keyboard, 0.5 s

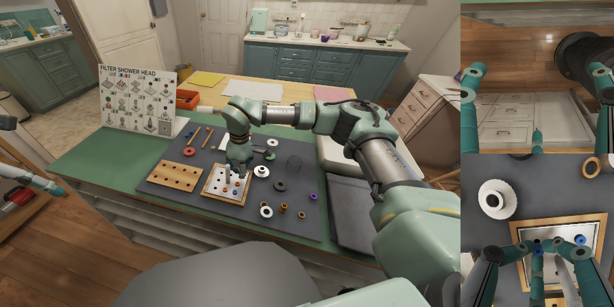R 38 490 403, 6 100 -3, -78 3 -62, 12, tips 0 -13 146, 13 8 146, -12 7 147. L -421 294 174, 0 100 0, 98 0 22, 142, tips 0 82 147, 71 -41 147, -71 -41 147. Base. Head -13 45. Camera 555, 0 70 71, 100 0 0

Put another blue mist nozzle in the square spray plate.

R> d1 f17 w1 j2 x12
